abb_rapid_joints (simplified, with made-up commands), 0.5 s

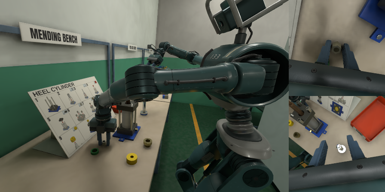R joints 103 75 -85 119 -79 63 1, 459 -233 316, 45 45 -77, 71 -70 0, 46. L joints 86 23 -116 66 -82 64 -36, 555 169 12, 0 1 -100, -98 -21 0, 27. Torso joints 407. Base. Camera 255 674 430, 22 -93 -30, -97 -24 5
T_ROB_R: MoveAbsJ [102.5,74.6,-85.2,119.2,-79.4,63.5,0.9], v10, fine, tool0;
T_ROB_R: g_MoveTo 45.8;
T_ROB_L: MoveAbsJ [86.0,22.7,-116.2,65.8,-81.9,63.6,-35.8], v10, fine, tool0;
T_ROB_L: g_MoveTo 27.0;
Set_torso [406.5];
Set_base [0.0,0.0,0.0];

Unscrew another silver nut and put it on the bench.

T_ROB_R: MoveAbsJ [102.6,74.6,-85.2,119.2,-79.3,63.5,0.9], v10, fine, tool0;
T_ROB_L: MoveAbsJ [92.7,24.9,-115.5,70.9,-79.6,68.2,-41.5], v150, fine, tool0;
Set_base [-0.1,0.0,0.0];
